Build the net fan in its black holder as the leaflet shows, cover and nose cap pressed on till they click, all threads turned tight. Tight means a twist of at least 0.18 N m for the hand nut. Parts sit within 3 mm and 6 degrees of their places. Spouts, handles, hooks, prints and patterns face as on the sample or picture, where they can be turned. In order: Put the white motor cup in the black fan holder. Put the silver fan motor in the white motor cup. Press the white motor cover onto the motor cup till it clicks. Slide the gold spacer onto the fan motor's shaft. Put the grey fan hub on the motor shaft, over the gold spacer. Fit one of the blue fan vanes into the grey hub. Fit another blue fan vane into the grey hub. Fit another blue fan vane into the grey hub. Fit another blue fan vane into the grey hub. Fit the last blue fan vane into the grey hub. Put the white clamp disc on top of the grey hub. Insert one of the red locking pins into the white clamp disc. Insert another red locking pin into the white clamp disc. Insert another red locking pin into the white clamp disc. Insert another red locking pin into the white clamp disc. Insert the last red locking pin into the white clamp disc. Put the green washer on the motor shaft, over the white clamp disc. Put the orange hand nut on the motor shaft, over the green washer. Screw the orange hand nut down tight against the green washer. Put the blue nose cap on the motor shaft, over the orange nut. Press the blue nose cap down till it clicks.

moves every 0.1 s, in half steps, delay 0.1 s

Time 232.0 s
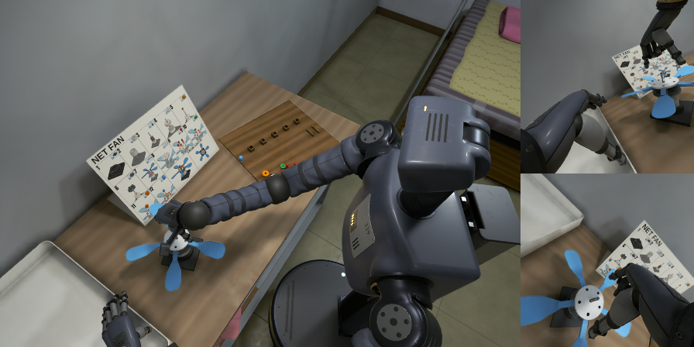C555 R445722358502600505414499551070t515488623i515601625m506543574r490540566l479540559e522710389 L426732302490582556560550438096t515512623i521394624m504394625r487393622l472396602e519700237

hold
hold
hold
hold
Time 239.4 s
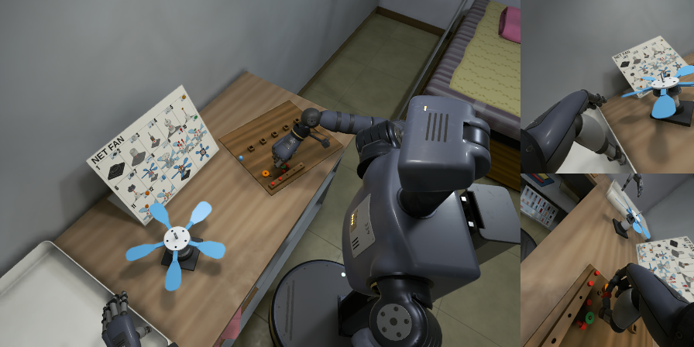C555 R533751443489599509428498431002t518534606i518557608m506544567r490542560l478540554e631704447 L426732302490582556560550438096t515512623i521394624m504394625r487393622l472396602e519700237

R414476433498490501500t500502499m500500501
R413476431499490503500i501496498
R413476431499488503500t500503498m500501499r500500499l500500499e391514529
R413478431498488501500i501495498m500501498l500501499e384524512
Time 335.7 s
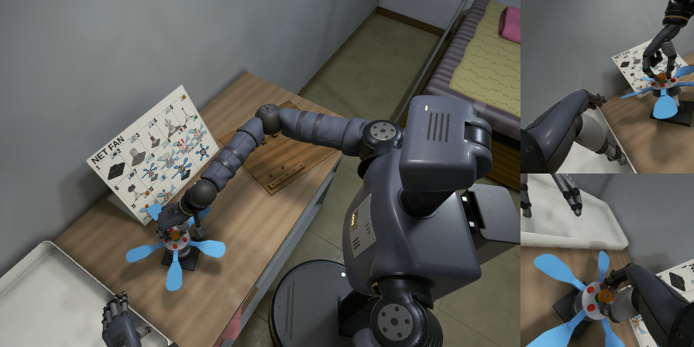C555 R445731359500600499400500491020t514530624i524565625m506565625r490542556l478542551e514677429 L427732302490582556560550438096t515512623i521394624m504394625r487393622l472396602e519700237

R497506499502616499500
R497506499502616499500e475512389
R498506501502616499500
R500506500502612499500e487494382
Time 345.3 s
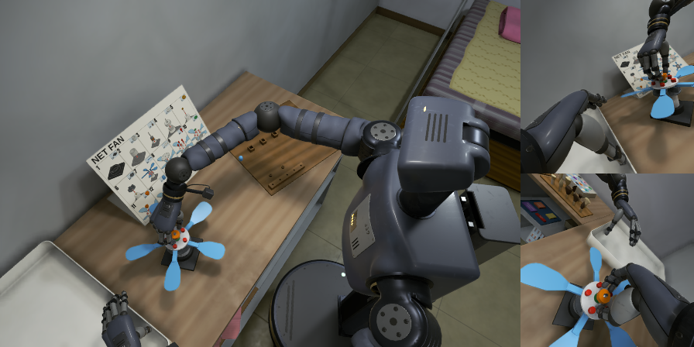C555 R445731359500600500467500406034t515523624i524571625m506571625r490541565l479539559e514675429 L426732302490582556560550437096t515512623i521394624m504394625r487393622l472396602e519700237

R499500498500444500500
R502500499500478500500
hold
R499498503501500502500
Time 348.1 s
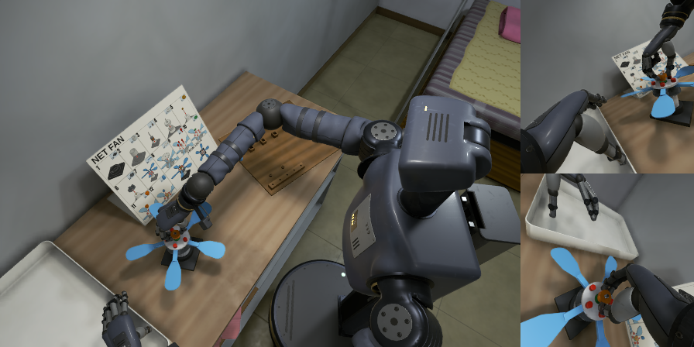C555 R445731359500600500408500461020t513529624i523564625m506564625r490542556l478541551e515674432 L427732302490582556560550438096t515512623i521394624m504394625r487393622l472396602e519700237

R500508500502606499500e470510423
R500508500502608499500e470512410
R499508498502610499500t505522493r500501499e475518398
R499506498502610499500e480516391
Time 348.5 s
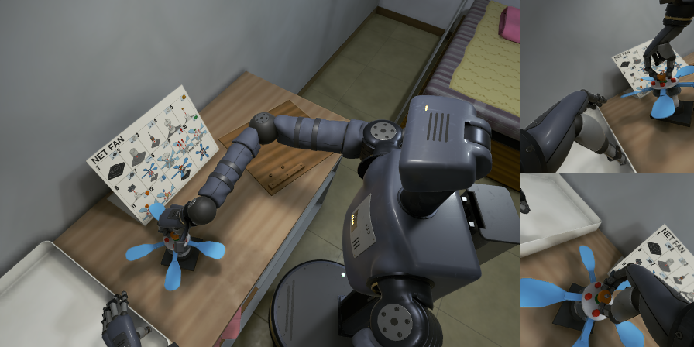C555 R445731359500600499409500541020t513529624i523564625m506564625r490542556l478541551e510676418 L427732302490582556560550438096t515512623i521394624m504394625r487393622l472396602e519700237

R500506500502610499500
R500508500502604499500e489494386
R500508500502598499500e494478387
R500506500502580499500
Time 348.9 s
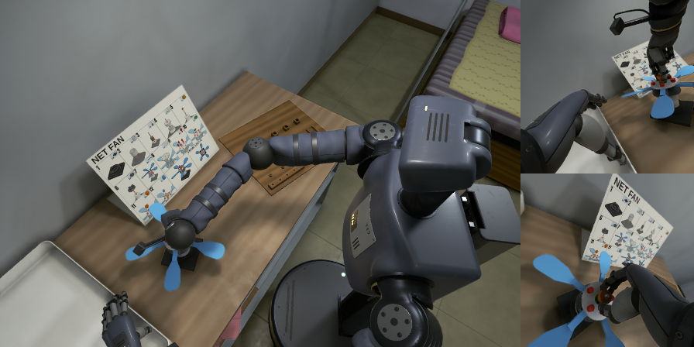C555 R444732359500600500456500590020t514529624i523564625m506564625r490543556l478541551e507677396 L427732302490582556560550438096t515512623i521394624m504394625r487393622l472396602e519700237

R502506499502544499500
hold
R501506502499502498500
hold
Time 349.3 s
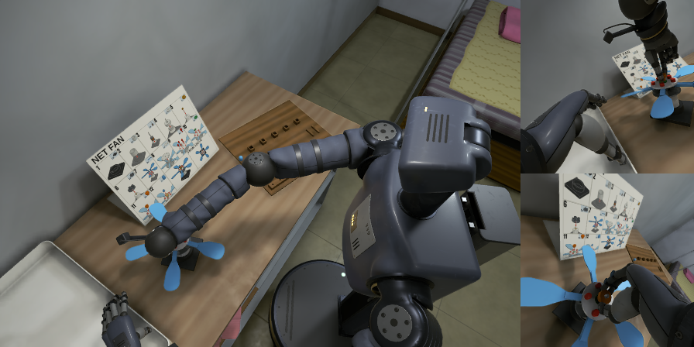C555 R444732359500600501500499600020t514529624i523564625m506564625r490543556l478541551e507675383 L426732302490582556560550438096t515512623i521394624m504394625r487393622l472396602e519700237

hold
R501506497500500500500
R499504498t503514496i499494498m500493498
R500500500t500502500i500499500m500499500
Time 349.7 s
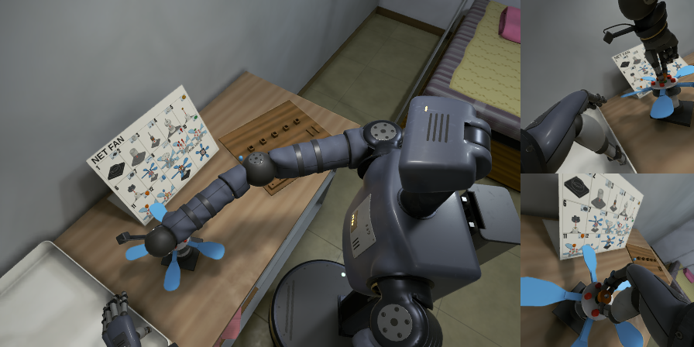C555 R444731359500600500500500600020t514529624i523564625m506564625r490543556l478541551e507675383 L427732302490582556560550438096t515512623i521394624m504394625r487393622l472396602e519700237

R502496499500496500500t500499500i500501500m500501500e497492506
R502498499500488500500t500498500i500502500m500502500e494486519
R500498500500470500500t500497500i500503500m500503500
R500498500500438500500t500495500i500505500m500505500r500499501l500499501
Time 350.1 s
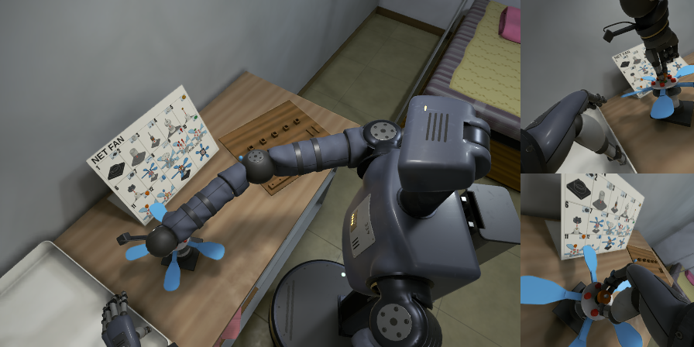C555 R444731359500600500496500600025t514526624i524566625m506566625r490543556l478541551e506674384 L426732302490582556560550438096t515512623i521394624m504394625r488393622l472396602e519700237

R501498502500414500500i500505500m500505500r500499502l501498503
R502500504500400500500t501498500i500503500r500498506l501498505e503484607
R503500501499396498500r500499504
R503500501499394498500
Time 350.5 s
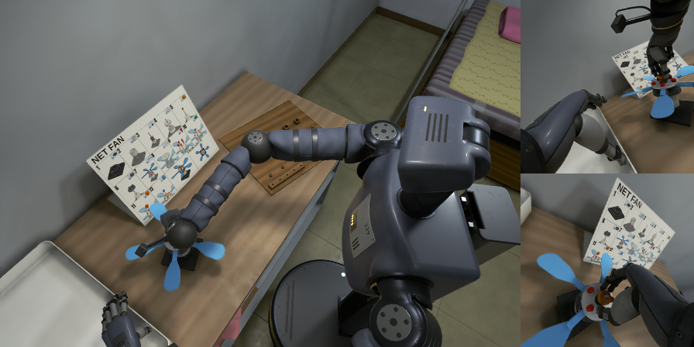C555 R444731359499600501443499582035t514522624i524571625m506572625r490541559l479539554e506672403 L426732302490582556560550438096t515512623i521394624m504394625r487393622l472396602e519700237

R502500499500394500500r500500502l500500502
R503500501498394501500
R501500502497396499500r500500502l500500502
R499498503497402499500r500500502e528490565
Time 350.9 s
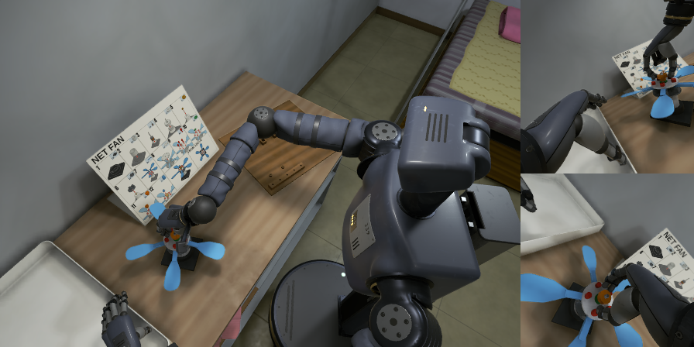C555 R445731359500600501404500528035t515522624i524571625m506572625r490541562l478539557e511670423 L426732302490582556560550438096t515512623i521394624m504394625r488393622l472396602e519700237

R500500500498408501500r500500502l501500502
R498500501498418501500r500500502
R498500501500426500500
R496498500500430500500r500499501
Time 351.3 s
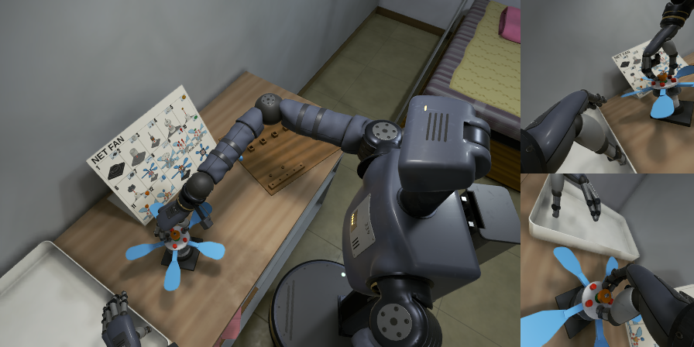C555 R445731359500600500412500453035t515522624i524571625m506572625r490541565l479539559e515668433 L426732302490582556560550438096t515512623i521394624m504394625r487393622l472396602e519700237

R498498501498430501500
R498500501498430501500
R500500500500428500500
R500500500500420500500e482546446
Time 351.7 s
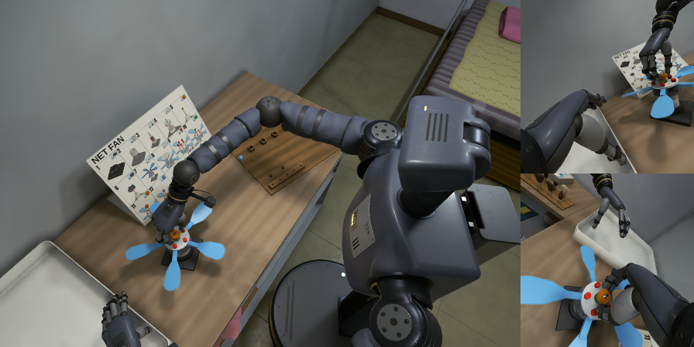C555 R445731359500600500441500419035t515522624i524571625m506572625r490540566l479539560e515672432 L426732302490582556560550438096t515512623i521394624m504394625r487393622l472396602e519700237

R500502500500408500500
R502502499500422500500
R501498497500460500500
hold
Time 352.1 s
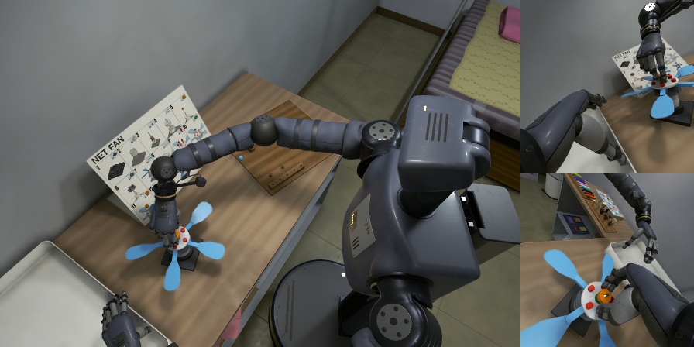C555 R445731359500600499502499400035t515522624i524571625m506572625r490540566l479539560e511678419 L426732302490582556560550438096t515512623i521394624m504394625r488393622l472396602e519700237

hold
hold
hold
hold
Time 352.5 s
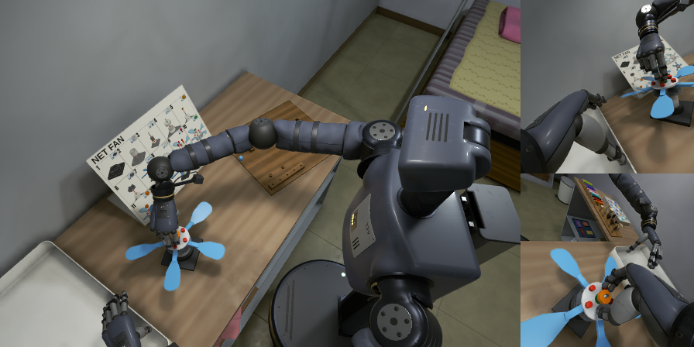C555 R445731359500600499507499400035t515522624i524571625m506572625r490540566l479539560e510678417 L426732302490582556560550437096t515512623i521394624m504394625r488393622l472396602e519700237

R498502501
hold
hold
hold
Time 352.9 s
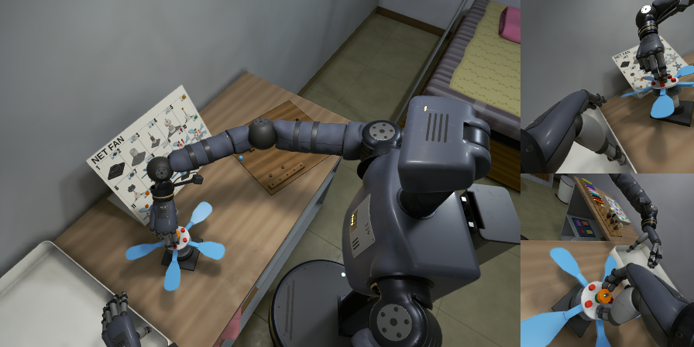C555 R445731359500600500506500400035t515522624i524571625m506572625r490540566l479539560e510678417 L426732302490582556560550438096t515512623i521394624m504394625r488393622l472396602e519700237

Rt500504500i500497500m501496500
Rt500508500i500493500m501492500
Rt501506499i500498500m500497499r500500499l500500499
Rt500502500i500499500m500497500r500501500l500501500
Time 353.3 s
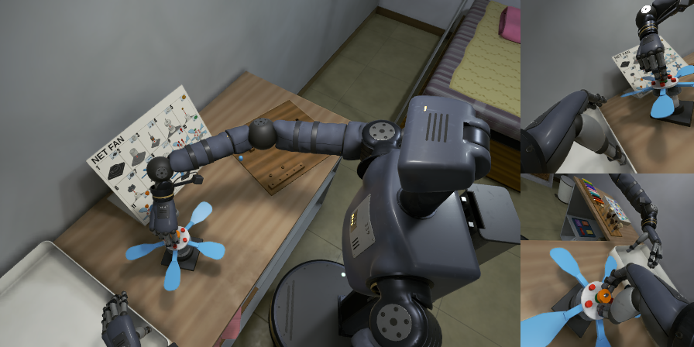C555 R445731359500600500506500400028t515526624i524568625m507568625r490540566l479539560e510678417 L426732302490582556560550438096t515512623i521394624m504394625r488393622l472396602e519700237

Rt500504499i500498500m500497499
Rt501513497i499493499m500492498r500500498l500500498
Rt501516495i499492498m499491497r500500497l500500497
R500502500500504500500r500500497l501500497
R500504500500516500500t501516496i499492498m500491497r500500497l501501498
R500506500501546502500t501516496i499492498r500500497l501501498
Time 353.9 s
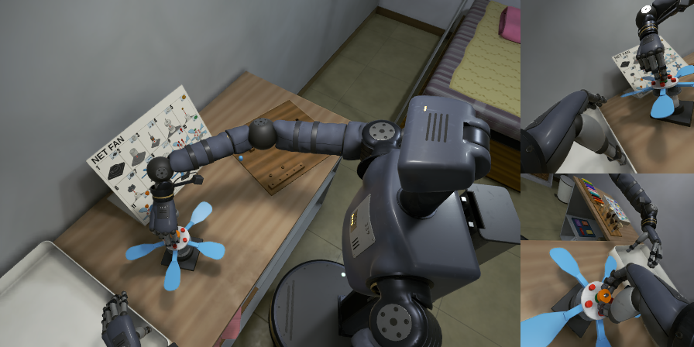C555 R444731359500600500505500400021t515529624i524566625m506565625r490541563l479540557e510678417 L426732302490582556560550438096t515512623i521394624m504394625r487393622l472396602e519700237

R502508499501576502500t502518495i499491498m500491497l500500498
R503508501500586500500t503521493i499491497m499490496r500500497l500500498e529490571
R503508501497582499500t504523492i498490497m499489496l500500498e519476553
R500508500497576499500r500501497l500501498e514482535
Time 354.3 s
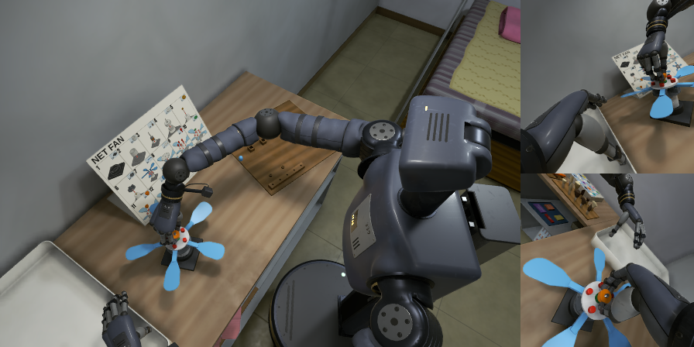C555 R445732359500600500461500408021t513529624i524565625m506565625r490540560l479540554e515678429 L427732302490582556560550437096t515512623i521394624m504394625r487393622l472396602e519700237

R499506498500574500500l500501498e508488519
R502506499502574499500
R502508499502576499500r499501499l500501499
R499506498500584500500
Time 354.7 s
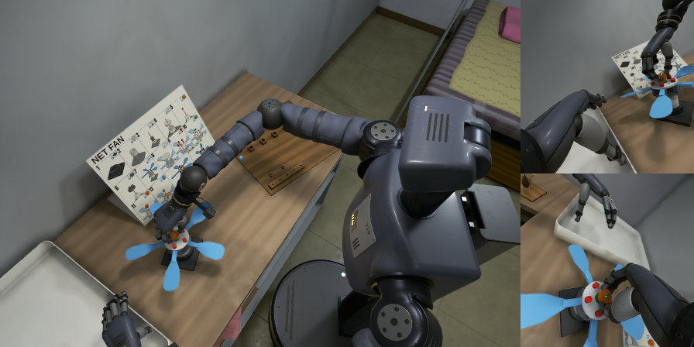C555 R445732359500600500419500442020t513530624i524565625m506565625r490541557l478541552e516674434 L427732302490582556560550438096t515512623i521394624m504394625r487393622l472396602e519700237

R499506498500594500500
R499506498500602500500
R499506498502606499500e470512423
R497506499502610499500
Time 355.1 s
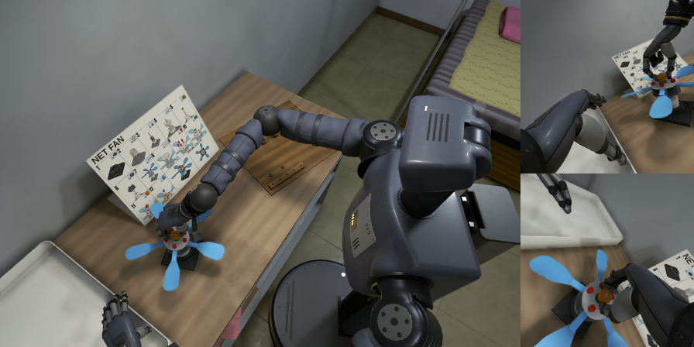C555 R445732359500600499400500504020t513530624i524565625m506565625r490542556l478542551e513676427 L427732302490582556560550438096t515512623i521394624m504394625r488393622l472396602e519700237

R497506499502610499500
R499506498502610499500t505522493r500501499e480512391
R500506500502610499500
R500508500502604499500e490490388
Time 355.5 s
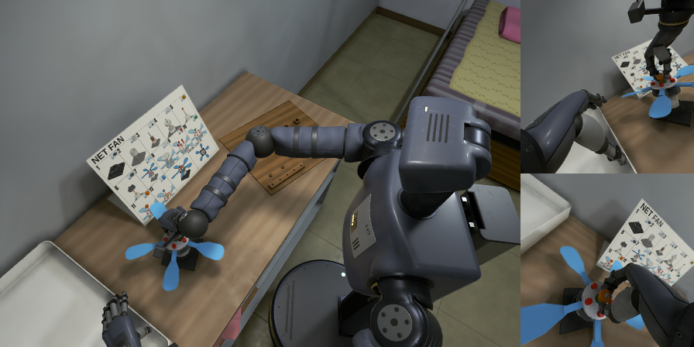C555 R444732359500600499432500574020t513530624i524565625m506565625r490542556l478542551e508679407 L427732302490582556560550438096t515512623i521394624m504394625r487393622l472396602e519700237

R500508500502594499500e495476394
R498506501502578499500e499472401
R500506500502546499500
hold
